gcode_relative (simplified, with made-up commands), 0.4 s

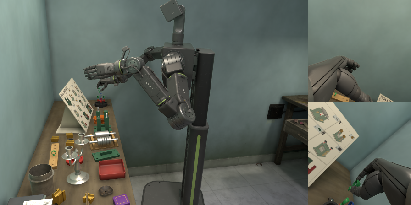R 597 -320 146, 51 -11 -85, 86 1 51, 8, tips 15 24 104, 13 53 106, 6 36 57, -9 35 50, -18 34 46. L 420 360 443, 63 -71 -31, -75 -67 1, 81, tips 13 10 103, 18 -89 104, 3 -90 105, -11 -90 102, -24 -88 86. Base. Camera 101 1459 689, 4 -94 -33, -100 -6 5

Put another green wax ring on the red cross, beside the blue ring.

T1 G91 G1 X-0.3 Y-6.6 Z-16.1 A0.0 B0.0 C0.0 S0.0
T2 G91 G1 X0.1 Y-0.3 Z0.1
